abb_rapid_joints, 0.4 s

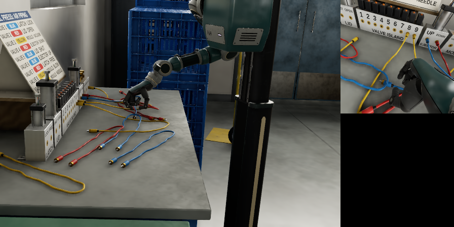R joints -53 31 23 123 45 -34 28, 277 -312 28, 16 40 -90, 92 -40 -2, 12, tips 17 28 107, 17 66 108, 6 43 74, -10 41 66, -22 39 59. Torso joints 761. Base. Camera 758 1225 492, -37 -89 -28, -93 37 5
MoveAbsJ [-53.3,30.7,22.5,123.1,44.8,-33.6,27.9], vmax, fine, tool0;
g_MoveTo 11.6;
Set_thumb [17.3,28.1,106.8];
Set_index [17.4,66.2,107.5];
Set_middle [6.4,43.2,74.3];
Set_ring [-10.1,40.6,66.1];
Set_little [-21.6,39.4,59.3];
Set_torso [761.2];
Set_base [0.0,0.0,0.0];

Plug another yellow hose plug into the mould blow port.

MoveAbsJ [-47.8,29.0,17.0,119.2,40.9,-35.1,28.2], vmax, fine, tool0;
g_MoveTo 12.1;
Set_thumb [17.3,28.1,106.7];
Set_index [17.2,66.1,107.5];
Set_middle [6.4,43.5,73.8];
Set_ring [-10.1,40.6,66.2];
Set_little [-21.0,39.4,58.7];
